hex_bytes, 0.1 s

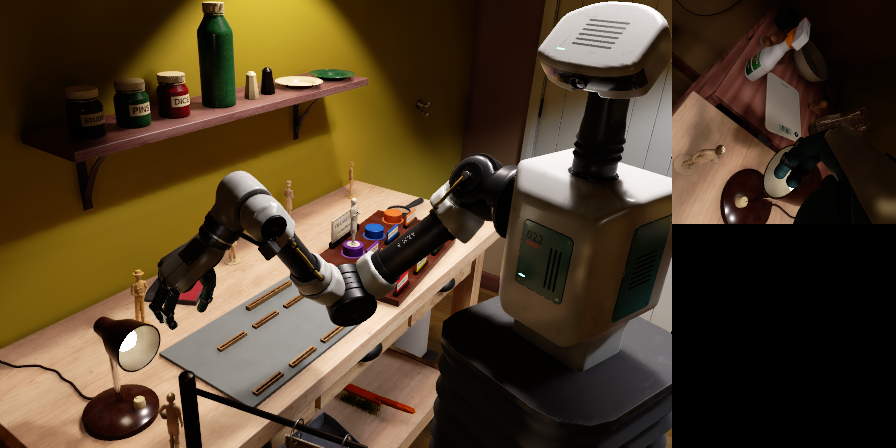R -241 552 829, -17 96 21, -72 2 -69, 44, tips 15 17 125, 24 76 125, 6 76 125, -10 40 66, -21 39 59. Base. Camera 1684, 1 42 91, 100 -2 0

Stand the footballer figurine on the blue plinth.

8008008008008008008BF8008008008008008008008008008008008008008008007937CB885
